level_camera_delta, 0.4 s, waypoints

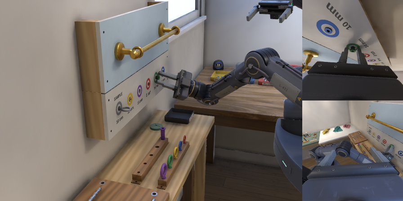R 405 180 1260, -60 35 -72, -77 2 64, 110. L 26 409 1302, -92 -38 -10, -24 74 -63, 28. Camera 638, -1 36 93, 100 3 0

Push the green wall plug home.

R499500500500500500500 L506500498492526478505
